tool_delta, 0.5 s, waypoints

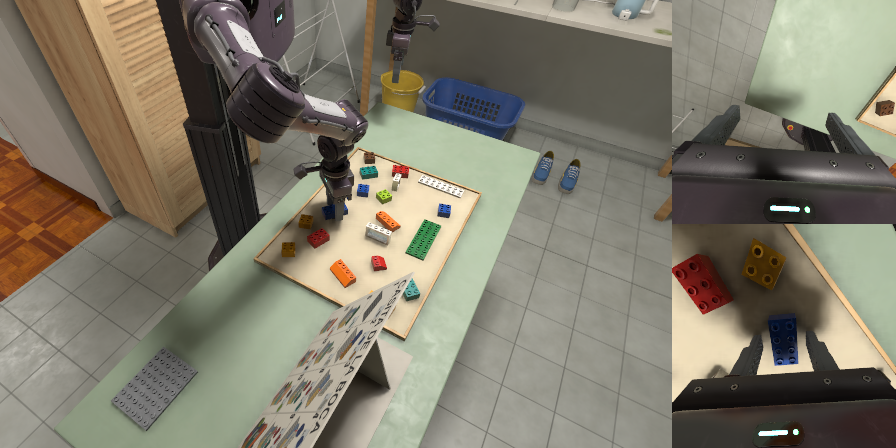R 6 767 759, 0 100 0, -35 0 94, 54. L 203 617 1229, 0 100 0, -22 0 -97, 110. Base. Camera 795, 1 74 68, 100 -1 0

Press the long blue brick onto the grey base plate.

R500500500500500500446 L500500500 B500500500
